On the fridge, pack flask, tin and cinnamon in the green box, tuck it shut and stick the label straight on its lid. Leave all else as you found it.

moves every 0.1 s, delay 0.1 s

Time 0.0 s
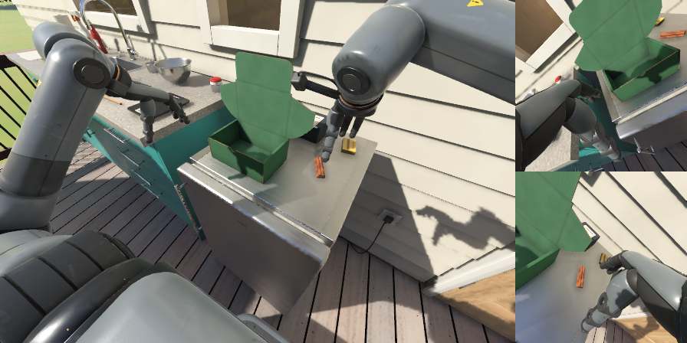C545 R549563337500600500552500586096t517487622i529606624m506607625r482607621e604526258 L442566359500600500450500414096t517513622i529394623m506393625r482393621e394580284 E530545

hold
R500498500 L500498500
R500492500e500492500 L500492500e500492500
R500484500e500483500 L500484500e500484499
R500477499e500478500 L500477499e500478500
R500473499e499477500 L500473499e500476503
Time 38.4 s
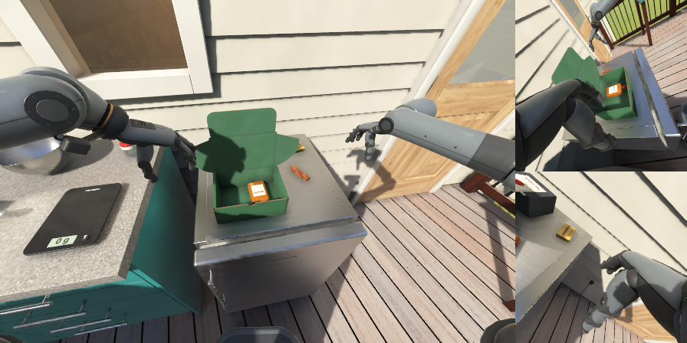C545 R603607388500600500484500599096t517487622i529606623m506607625r482607621e620550276 L453575327501600498417499444070t517497624i527410625m506410625r484410621e379529244 E499545

B500500563
R501500499 B500500554
L501500500 B500500545
R502500499 B500500533
L502500500 B500500521
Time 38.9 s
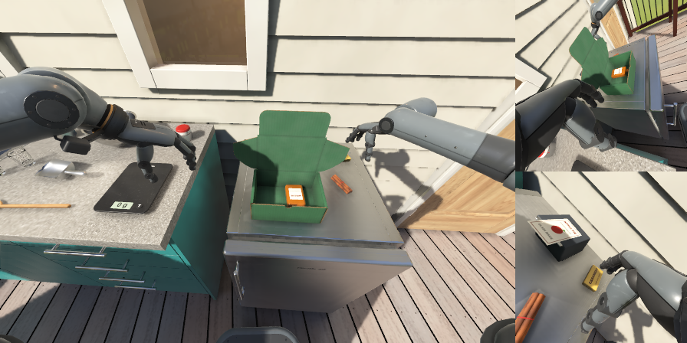C545 R603607388500600500484500599096t517487622i529606623m506607625r482607621e620550276 L453575327501600498417499444070t517497624i527410625m506410625r484410621e379529244 E499545

hold
R503500499500501500500 L502499500
hold
hold
hold
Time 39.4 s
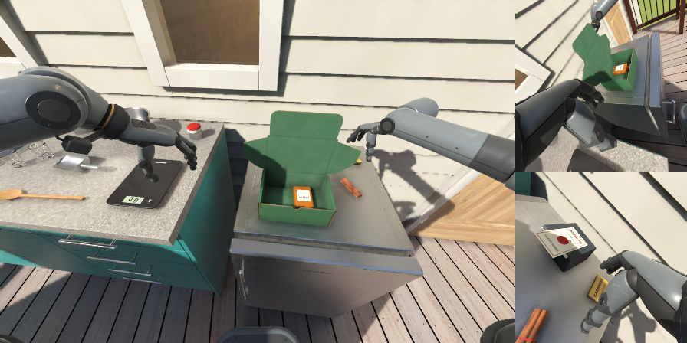C545 R604607388500600500484500599096t517487622i529606623m506607625r482607621e620550276 L453575327501600498417499444070t517497624i527410625m506410625r484410621e379530245 E499545

hold
R507509515500501500500
R514519529500502500500
R515527534501502500500
R514529532501502500500
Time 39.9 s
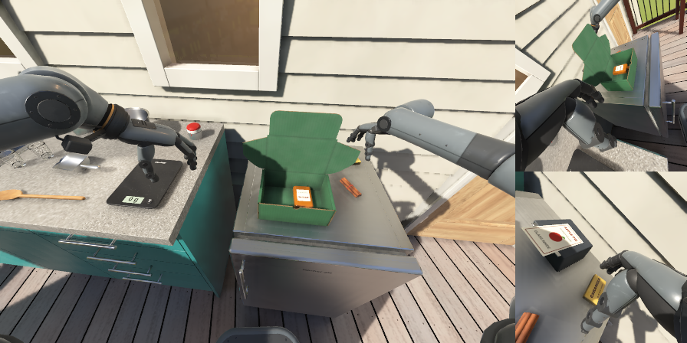C545 R607611394500600500486500599096t517487622i529606623m506607625r482607621e616553282 L453575327501600498417499444070t517497624i527410625m506410625r484410621e379530245 E499545

R509528521
R504524510500501500500
R502516503
hold
hold
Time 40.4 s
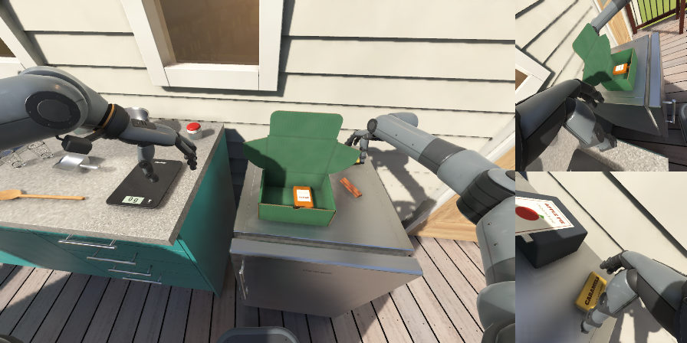C545 R611624403500600500488500599096t517487622i529606623m506607625r482607621e606562292 L453575327501600498417499444070t517497624i527410625m506410625r484410621e379530245 E499545

hold
hold
hold
R500506503500499500500
R500512506
R500514505
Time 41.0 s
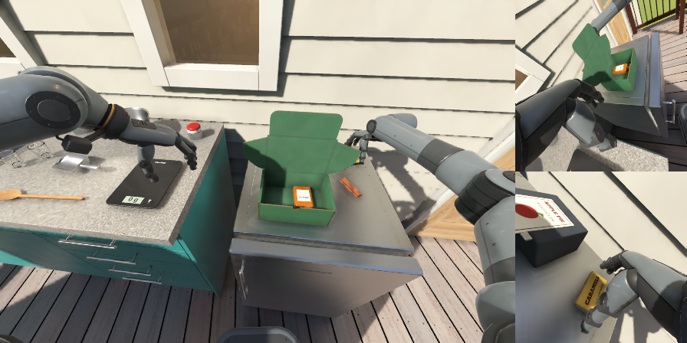C545 R611625404500600500487500599096t517487622i529606623m506607625r482607621e604562293 L453575327501600498417499444070t517497624i527410625m506410625r484410621e379530245 E499545

R500513502
R501513499
R500512499
R500507499
R500506499
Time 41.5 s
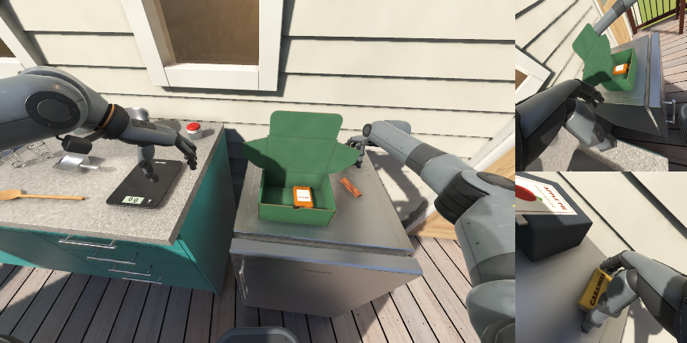C545 R611631405500600501487499599096t517487622i529606623m506607624r482607621e600566296 L453575327501600498417499444070t517497624i527410625m506410625r484410621e379530245 E499545

hold
hold
R500503499
R500501499
Rt500504501i500496501m500494500r500495500
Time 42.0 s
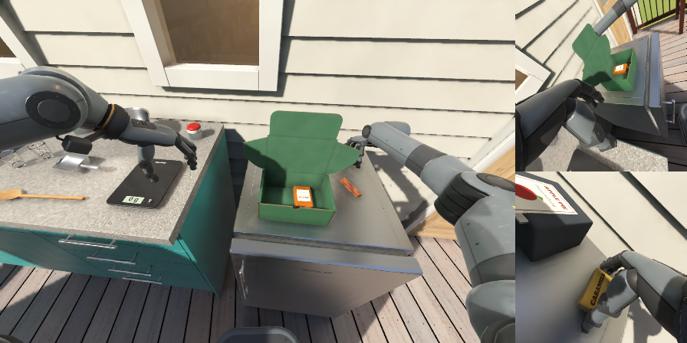C545 R611632405500600501487499599096t517487622i529606623m506607624r482607621e601566295 L453575327501600498417499444070t517497624i527410625m506410625r484410621e379530245 E499545

R500501499
R500501499i500496501r500495500
Rt500506501i499494501m500493501r500495500
Rt500508501i499494500m500493501r500495500
Rr500495500
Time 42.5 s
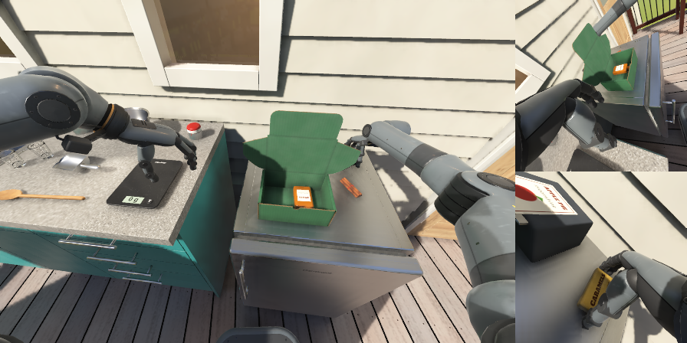C545 R611631405500600501487499599093t517492623i528600625m506602624r483600621e601566295 L453575327501600498417499444070t517497624i527410625m506410625r484410621e379530245 E499545

Rt500505500i500497499m500494500r500495500
Rt500499500i500501500m500494500r500495500
Rr500495500
Rm500494501r500495500
Rm500494501r500495500
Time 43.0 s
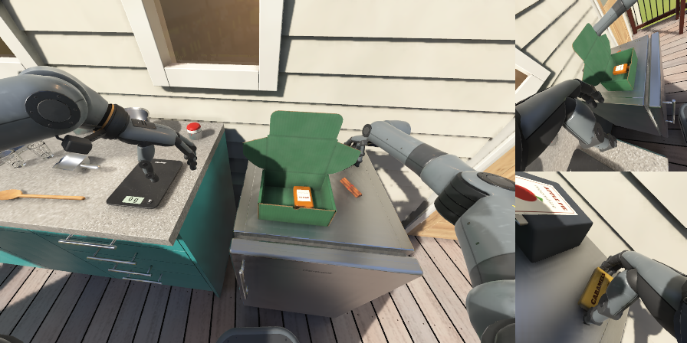C545 R611631405500600501487499599085t517496624i528598625m506597624r483592621e601566295 L453575327501600498417499444070t517497624i527410625m506410625r484410621e379530245 E499545

Rt500501500i500499500m500499500r500499500
Rt500507501i500496501m500498500r500501500
Rt500512501i500493501m500497500
Rt500514502i499492501m500495501
hold
Rt501513501m500493500
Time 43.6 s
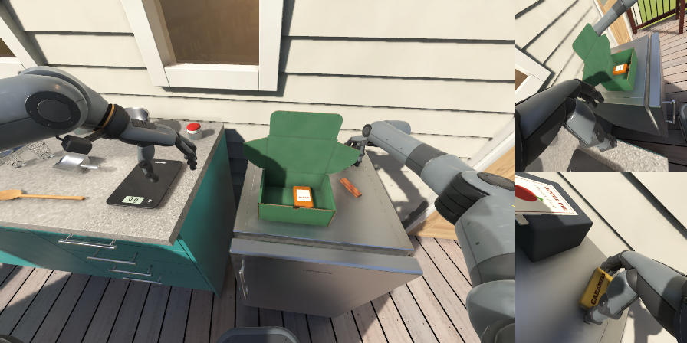C545 R611631405500600501487499599081t516498624i528596625m506596624r484590621e601566295 L453575327501600498417499444070t517497624i527410625m506410625r484410621e379530245 E499545

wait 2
R501496499
R501489499
R500479500500500500500
R499475500e508486497
R500482500
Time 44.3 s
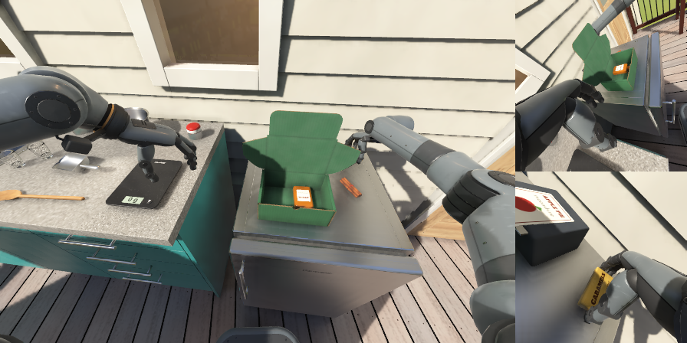C545 R611626405500600500487500599081t517499624i528595625m506596624r484590621e602564294 L453575327501600498417499444070t517497624i527410625m506410625r484410621e379530245 E499545

R500493500
hold
hold
R503489483499497501500
R506478464499495501500
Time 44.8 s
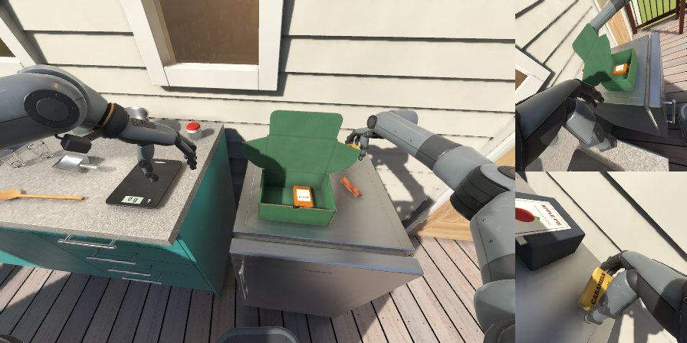C545 R611622404500600500486500599081t517499624i528595625m506596624r484590621e603561293 L453575327501600498417499444070t517497624i527410625m506410625r484410621e379530244 E499545

R508473453499494502500
R506473451499493503500
R505474451499492502500e528474456
R502476452498492502500e522473456
R499477451498491502500e516471460
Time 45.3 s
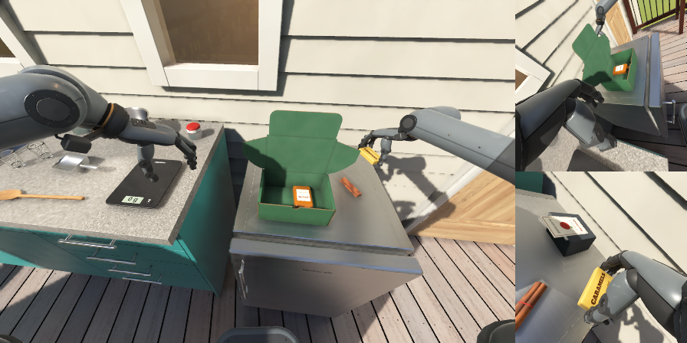C545 R614609380497600498474501597081t517499624i528595625m506596624r484590621e622550272 L453575327501600498417499444070t517497624i527410625m506410625r484410621e379530245 E499545

R497478450498490502500
R495479449498490503500
R492481449498489503500
R487483449498488502500
R483483451498487501500
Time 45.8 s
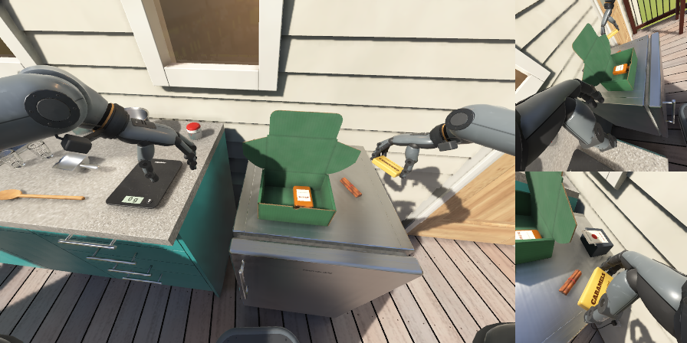C545 R610598351494600495455502589081t517499624i528595625m506596624r484590621e627532246 L453575327501600498417499444070t517497624i527410625m506410625r484410621e379530245 E499545

R478484453498487501500
R474486455497486501500
R467489458497485500500
R461491464498485500500
R454493472498485500500
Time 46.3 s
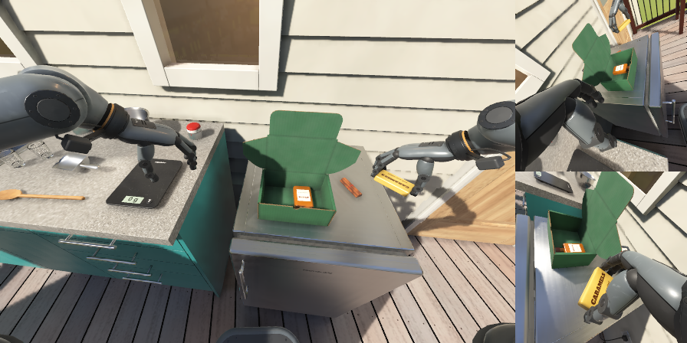C545 R596592330496600491436504577081t517499624i528595625m506596624r484590621e624522234 L453575327501600498417499444070t517497624i527410625m506410625r484410621e379530245 E499545

R450496480498486500500
R448499490499488500500
R446503497500490499500
R447507506502493499500
R449510514503495499500
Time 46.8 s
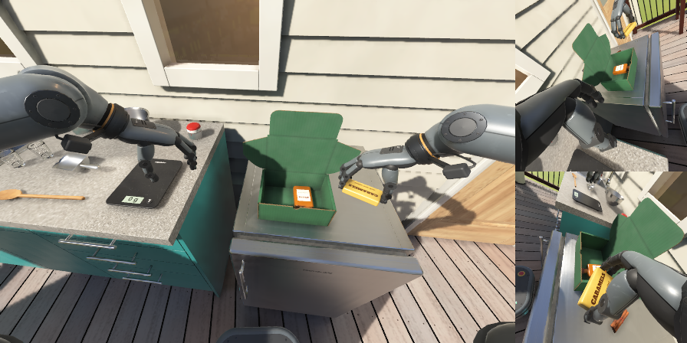C545 R569591323500599489421507560081t517499624i528595625m506596624r484590621e624522235 L453575327501600498417499444070t517497624i527410625m506410625r484410621e379530245 E499545

R454515521503497500500
R460521525503499500500
R468528524504501500500e499535539
R475532521505502500500e495529532
R484534516504502500500
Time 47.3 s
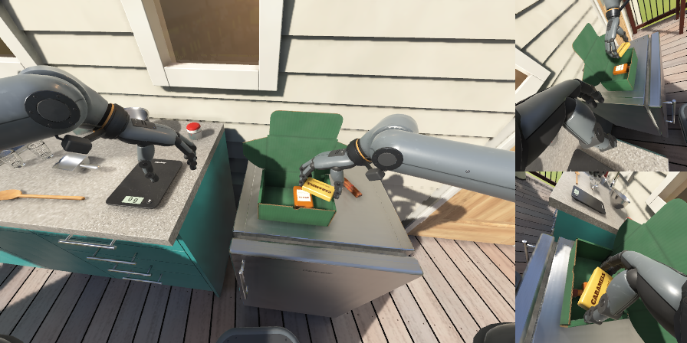C545 R548602335501600495419504558081t517499624i528595625m506596624r484590621e627541257 L453575327501600498417499444070t517497624i527410625m506410625r484410621e379530244 E499545

R491535512503502501500
R496534508503501501500
R499530506502501501500
R500524503
R501518502501501500500
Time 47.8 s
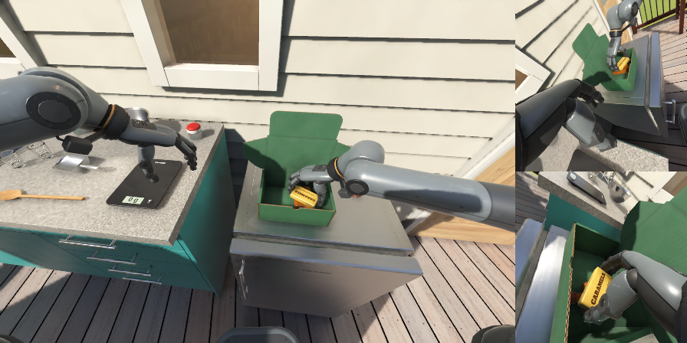C545 R544620341500600499420501560081t517499624i528595625m506596624r484590621e625553265 L453575327501600498417499444070t517497624i527410625m506410625r484410621e379530245 E499545

R500509500
R500503500
hold
hold
Rt501509501i500495501m500495501
Rt500503500i500498500m500498500
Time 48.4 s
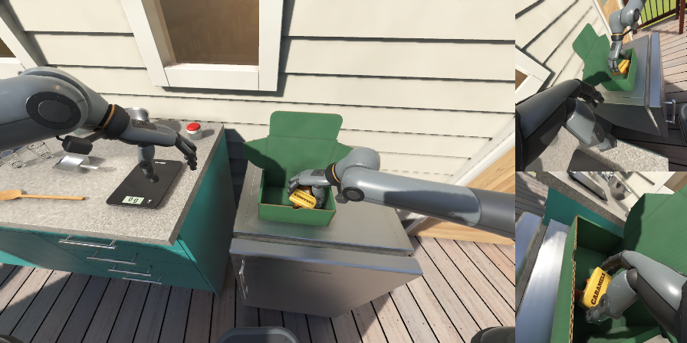C545 R544623341500600499421501561081t517499624i528595625m506596624r484590621e625556266 L453575327501600498417499444070t517497624i527410625m506410625r484410621e379530245 E499545

Rt500499500i500501500m500501500
Rt500499500i500501500r500502500
Rt500499500i500502500m500502500r500503500
Rt500498500i500502500m500503500r500504500
Rt500495500i500505500m500506500r499507500
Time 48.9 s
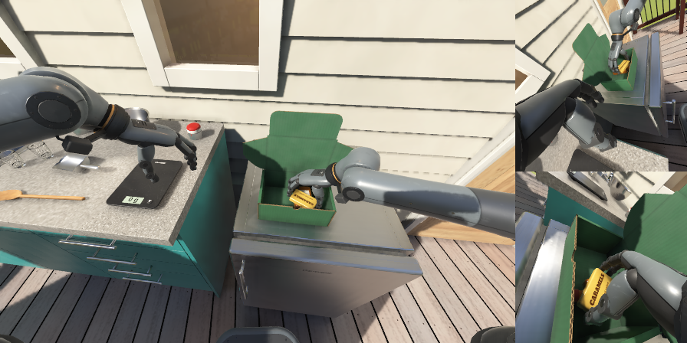C545 R544623341500600500421501561085t517496623i528598625m506598624r483592621e625555266 L453575327501600498417499444070t517497624i527410625m506410625r484410621e379530245 E499545

Ri500503500r499509500
Ri500502500r499508500
Ri500501500
Rt500499500
hold
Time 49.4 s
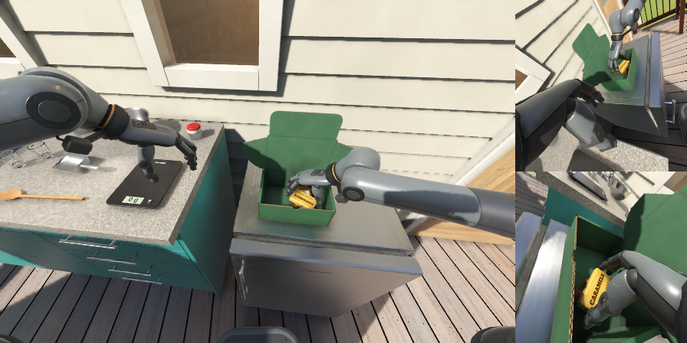C545 R544623341500600500421501561095t516491623i529603625m506603624r482603621e625555266 L453575327501600498417499444070t517497624i527410625m506410625r484410621e379530245 E499545

hold
hold
R500489498500499500500
R500476497500498499500
R501469496500497499500
R503468494499497499500
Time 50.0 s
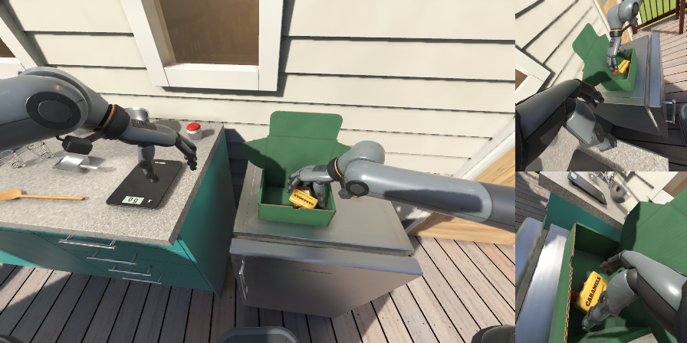C545 R544615340501600500419501559096t516491623i529603625m506603624r482603621e626551264 L453575327501600498417499444070t517497624i527410625m506410625r484410621e379530245 E499545

R507466491498495498500
R510467489498493498500
R507479492499495499500
hold
hold
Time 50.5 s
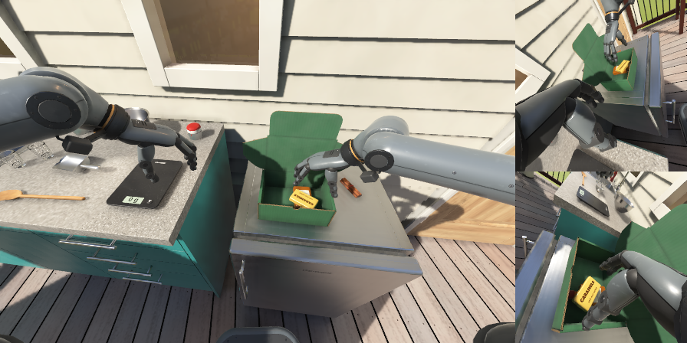C545 R547602336503600498415504552096t516491623i529603625m506603624r482603621e626543261 L453575327501600498417499444070t517497624i527410625m506410625r484410621e379530245 E499545

hold
hold
hold
Rm500494500r500499500
Rt500499500i500501500m500469494r502481499
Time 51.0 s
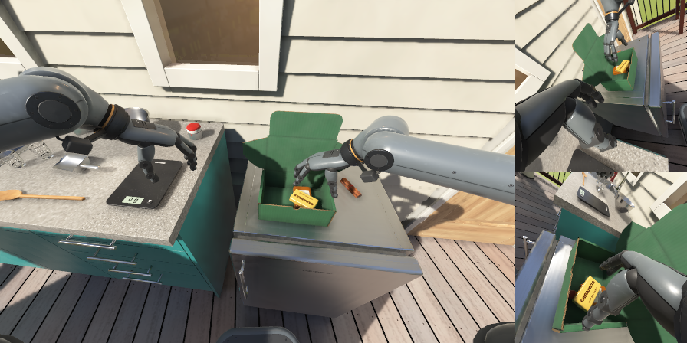C545 R547602336503600498415504552096t516491623i529603625m506603624r482603621e626543261 L453575327501600498417499444070t517497624i527410625m506410625r484410621e379530245 E499545

Rt500497499i500502499m500448473r504451485
Rm500452456r504444461
Ri500503499r503460449
Rt501499500m500492480r501485462
Rt501499500m500498493
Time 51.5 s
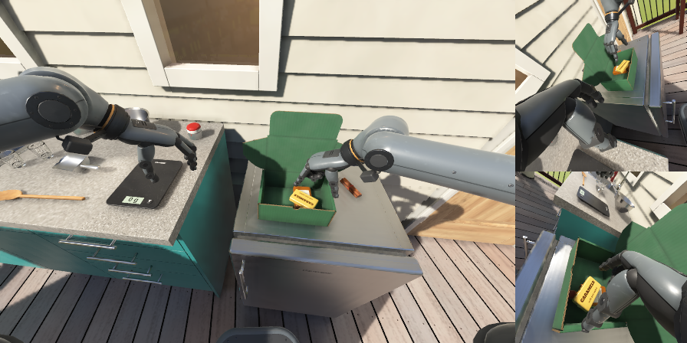C545 R547602336503600498415504552069t516488622i529602625m506545582r487541577e626543261 L453575327501600498417499444070t517497624i527410625m506410625r484410621e379530245 E499545

Rm500499494r500500495
R504499499t500503501i500497501r500500498
R520493495500496499500t500508502i499491501
R538487491501492499500t500511502i499488501
R548486490502491499500t500511501i499489499
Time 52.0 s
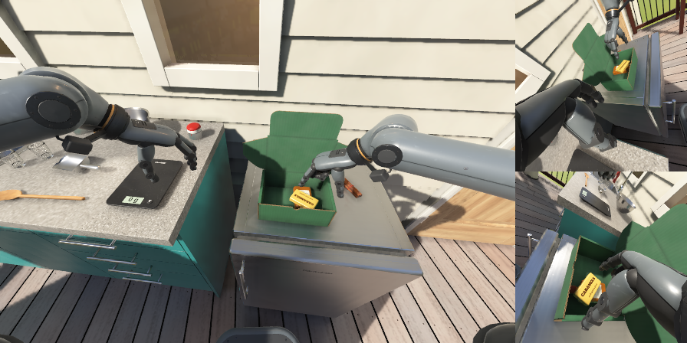C545 R553601335504600498413505549062t517493623i528598626m506544575r487540567e627541258 L453576327501600498417499444070t517497624i527410625m506410625r484410621e379530244 E499545

R549488490502491499500t499510497i499490494
R550493492501490499500t499509493i499488487
R551498495501490500500t500510487i499488485
R551506498501490501500t501511486i500491490
R550513502502490502500t501509490i500497496
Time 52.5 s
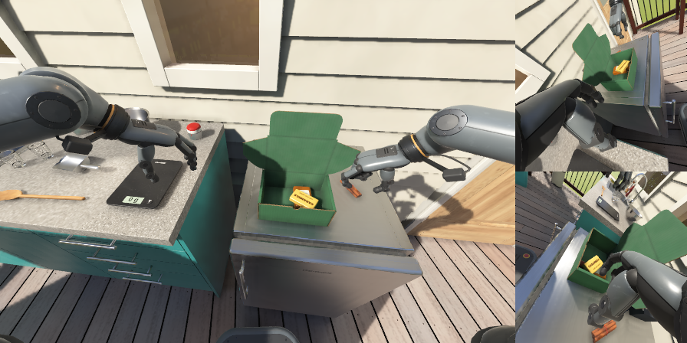C545 R579597331505600503406504533034t517510615i527578611m506544575r487540567e627528243 L453575327501600498417499444070t517497624i527410625m506410625r484410621e379530245 E499545

R546520509502489504500t500504495i500499499
R541525517501487504500t500499500i500498499
R531529528501486504500t500501500i500499500e503534536
R519530536501486503500e498539545
R504527540499485500500t500502499e491543550
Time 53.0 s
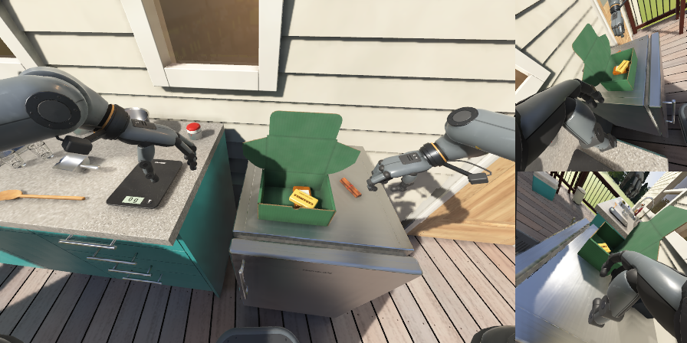C545 R600609339496600506401495511027t518516608i527575609m506544575r487540567e628537251 L453575327501600498417499444070t517497624i527410625m506410625r484410621e379530245 E499545

R494525541498485498500e482540554
R486522539498487497500
R483521534499489496500
R485523525499491496500
R489523517499494496500
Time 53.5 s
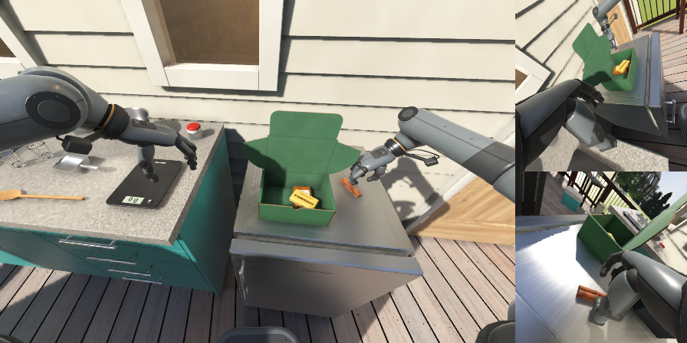C545 R596622358498600501401498487025t518518607i527575609m506544575r487540567e619556278 L453575327501600498417499444070t517497624i527410625m506410625r484410621e379530244 E499545

R494515508
R498505502500499499500
hold
hold
hold
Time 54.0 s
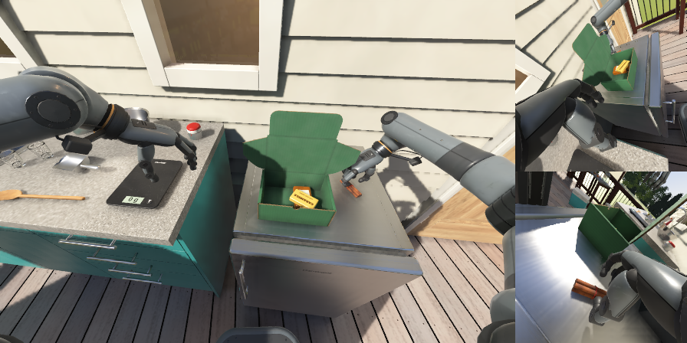C545 R594628362500600500402500482025t518518607i527575609m506544575r487540567e612561285 L453575327501600498417499444070t517497624i527410625m506410625r484410621e379530245 E499545

hold
R500507501
R501514501
R501517501
R501516501
R501510500501500500500
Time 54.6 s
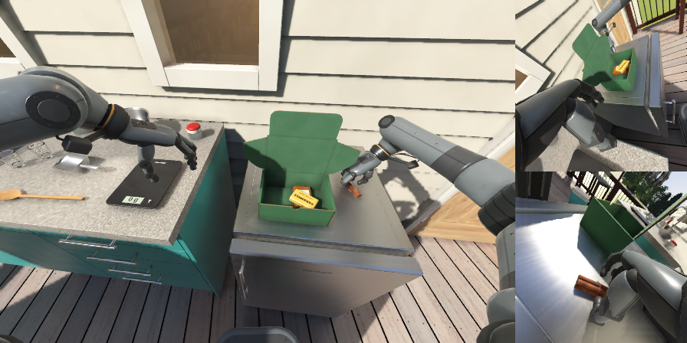C545 R594632362500600500402500482025t518518607i527575609m506544575r487540567e611563286 L453575327501600498417499444070t517497624i527410625m506410625r484410621e379530245 E499545

hold
hold
hold
hold
R500501500
hold
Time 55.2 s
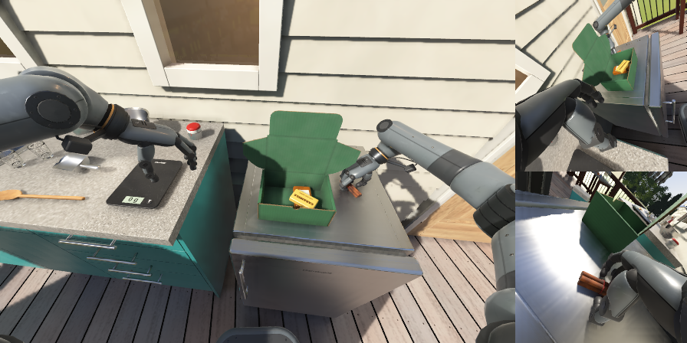C545 R595635362500600500402500482025t518518607i527575609m506544575r487540567e611564286 L453575327501600498417499444070t517497624i527410625m506410625r484410621e379530245 E499545

R500501500
R500501500
R499502500
hold
R500501500
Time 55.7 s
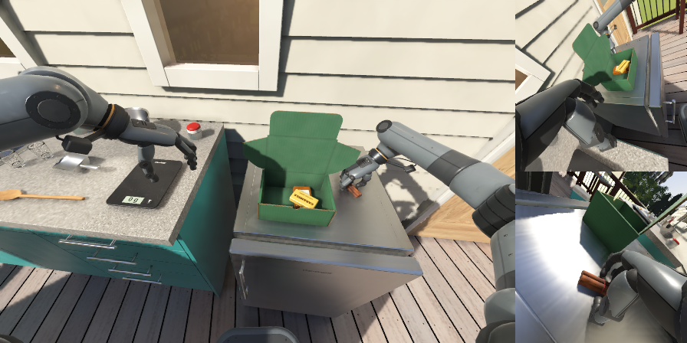C545 R594636362500600500402500482025t518518607i527575609m506544575r487540567e611565286 L453575327501600498417499444070t517497624i527410625m506410625r484410621e379530245 E499545

hold
Ri500501500
hold
Rt500503500i500497500
Rt500505500i500495500
hold
Ri500495500
R500501500t500502500i500495500
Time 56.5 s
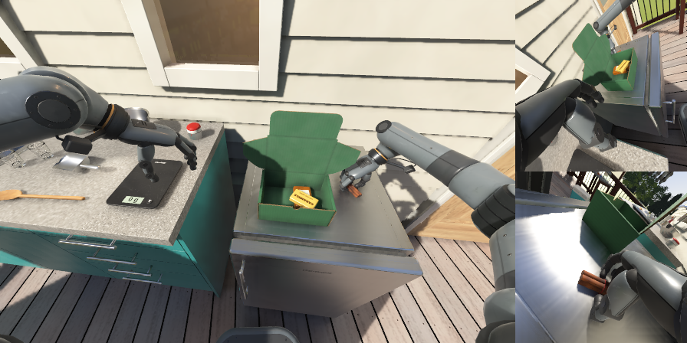C545 R595636362500600500402500482019t518522607i526570609m506544575r487540567e611565286 L453575327501600498417499444070t517497624i527410625m506410625r484410621e379530245 E499545

hold
Rt499502500i500501500
Rt499503500
Rt500503500
R500502500t500504500
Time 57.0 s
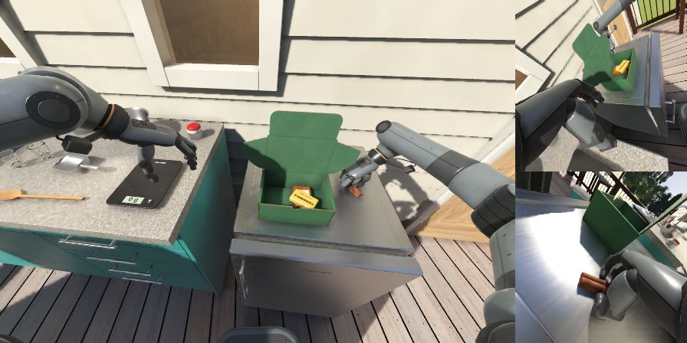C545 R595636362500600501402500482015t517525607i526568609m506544574r487540567e611565286 L453575327501600498417499444070t517497624i527410625m506410625r484410621e379530245 E499545

R500501500t501500500i500498500
Rt501502499i500496499m500500498r500500497
Ri500495499m500500497
Rt500503499m500500497r500500497
Rt500504499m500500497r500500497
